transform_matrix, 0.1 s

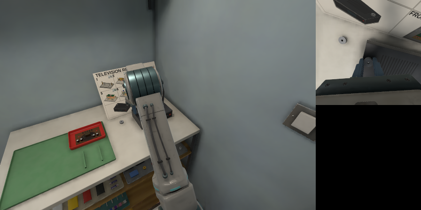R 645 -107 926, 0 0 -100, 38 -93 0, 24. Base. Camera -1 108 1484, 69 -39 -61, -49 -87 0
matrix: 0.925 0.380 0.002 0.645 0.380 -0.925 -0.004 -0.107 0.000 0.004 -1.000 0.926; gripper: 0.024
base: 0.000 0.000 0.000

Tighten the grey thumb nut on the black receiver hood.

matrix: 0.903 0.431 0.002 0.645 0.431 -0.902 -0.004 -0.107 0.000 0.004 -1.000 0.927; gripper: 0.019
